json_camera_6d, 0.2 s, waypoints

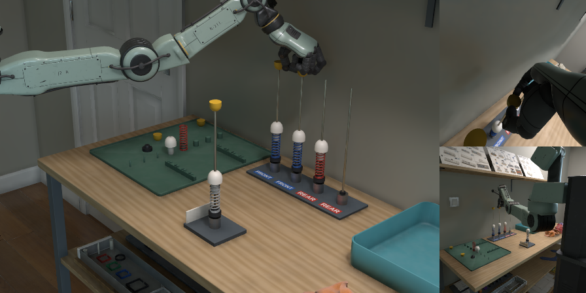R 233 -202 1967, 12 78 61, 90 18 -40, 12, tips 22 35 128, 24 76 130, 8 54 75, -13 52 68. Base. Camera 947, 1 -92 -40
{"arm": {"position": [0.233, -0.202, 1.967], "rotation": [0.424, -0.598, 0.680, 0.898, 0.182, -0.401], "gripper": 0.012, "thumb": [0.022, 0.035, 0.128], "index": [0.024, 0.076, 0.130], "middle": [0.008, 0.054, 0.075], "ring": [-0.013, 0.052, 0.068]}, "base": [0.000, 0.000, 0.000]}

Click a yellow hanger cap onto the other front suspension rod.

{"arm": {"position": [0.231, -0.211, 1.963], "rotation": [0.424, -0.599, 0.680, 0.898, 0.180, -0.401], "gripper": 0.000, "thumb": [0.023, 0.040, 0.126], "index": [0.025, 0.068, 0.126], "middle": [0.008, 0.054, 0.075], "ring": [-0.013, 0.052, 0.067]}, "base": [0.000, 0.000, 0.000]}
